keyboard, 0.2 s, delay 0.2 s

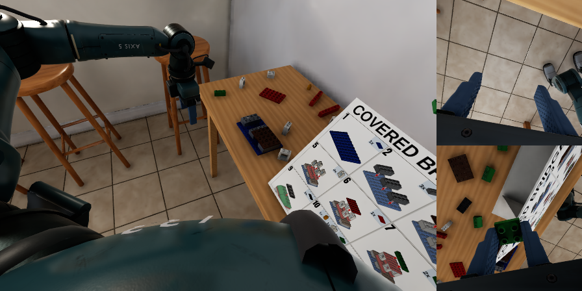R 342 181 228, 0 100 1, -52 1 -86, 31. L -92 403 467, 0 100 -1, 44 0 -90, 69. Base. Head 22 50. Camera 513, 0 77 64, 100 0 0

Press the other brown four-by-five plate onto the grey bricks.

R> x31 B 7 6 -4.4
